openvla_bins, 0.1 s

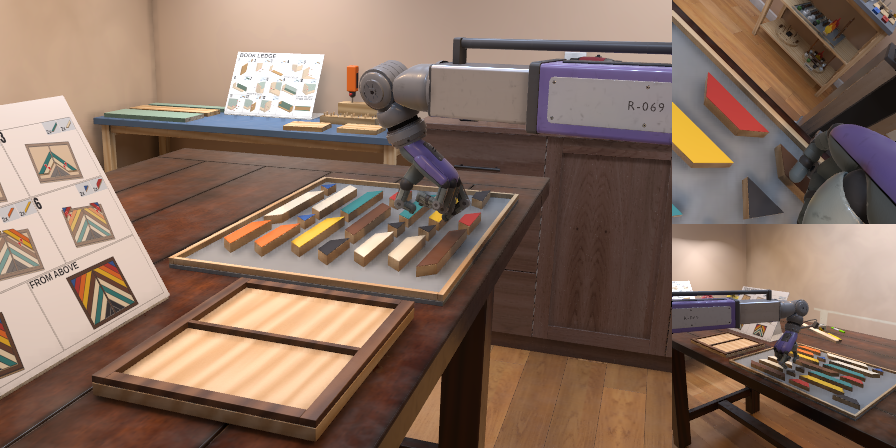R 150 -9 1344, -19 93 33, 95 26 -17, 22, tips 16 19 106, 16 77 105, 6 36 87, -9 31 78, -18 32 70. Base. Camera 392, 1 -96 -27

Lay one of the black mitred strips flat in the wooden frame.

124 131 125 129 136 131 62 128 128 128 128 128 128 128 128 128 128 128 128 128 128 128 128 128 128
